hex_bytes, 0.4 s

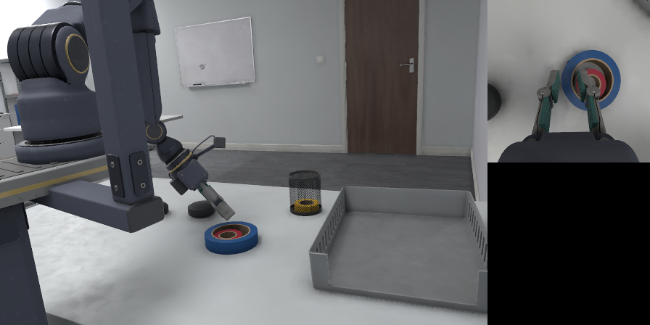R -65 295 819, 58 81 1, 27 -18 -95, 28. Camera 349, -2 23 97, 100 8 0

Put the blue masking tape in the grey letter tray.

78D7DE8AC800800800B64
